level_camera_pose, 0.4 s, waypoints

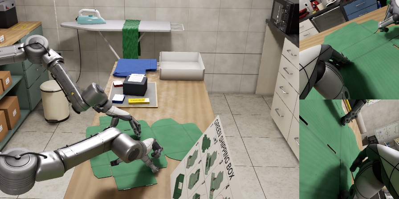R 37 781 1036, 55 83 12, 9 -21 97, 30, tips 14 17 122, 17 81 123, 7 47 80, -10 43 71. L -104 775 1205, 8 98 -19, -97 3 -24, 104, tips 9 11 133, 25 -112 135, 5 -113 135, -11 -113 131. Base. Camera 792, 0 44 90, 100 -1 0
R509695509555583512509479597030t500500500i500500500m500500500r500500500 L474694551508598481403503476104t500500500i500500500m500500500r500500500 B500500500

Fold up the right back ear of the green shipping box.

R509694510555582516509475596016t501505499i499500500 L474697551508598481403503475104t501496501m500499500
